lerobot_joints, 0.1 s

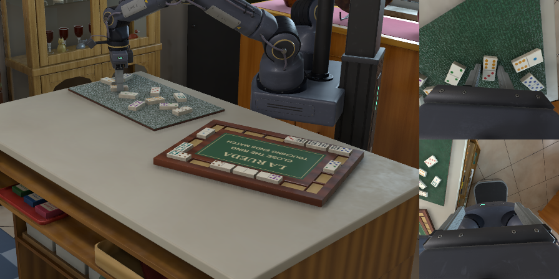R joints -52 16 -2 91 -12 89 52, 309 3 316, 0 0 -100, 0 -100 0, 110. L joints 25 49 28 77 -46 64 51, 560 293 25, 0 -1 -100, 56 -83 1, 36. Torso joints 482. Base. Camera -447 2178 713, 32 -87 -38, -93 -35 3
{"right_j1.pos": -52.4, "right_j2.pos": 15.8, "right_j3.pos": -1.9, "right_j4.pos": 90.6, "right_j5.pos": -12.1, "right_j6.pos": 89.4, "right_j7.pos": 52.3, "right_grip.pos": 100, "left_j1.pos": 25.2, "left_j2.pos": 48.8, "left_j3.pos": 28.4, "left_j4.pos": 77.4, "left_j5.pos": -46.3, "left_j6.pos": 64.0, "left_j7.pos": 51.4, "left_grip.pos": 32, "t1.pos": 481.9, "forward.pos": 0.0, "left.pos": 0.0, "turn_left.pos": 0.0}

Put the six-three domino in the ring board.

{"right_j1.pos": -52.4, "right_j2.pos": 15.8, "right_j3.pos": -1.9, "right_j4.pos": 90.6, "right_j5.pos": -12.1, "right_j6.pos": 89.4, "right_j7.pos": 52.3, "right_grip.pos": 100, "left_j1.pos": 25.2, "left_j2.pos": 48.8, "left_j3.pos": 28.4, "left_j4.pos": 77.4, "left_j5.pos": -46.3, "left_j6.pos": 64.0, "left_j7.pos": 51.4, "left_grip.pos": 13, "t1.pos": 481.9, "forward.pos": 0.0, "left.pos": 0.0, "turn_left.pos": 0.0}
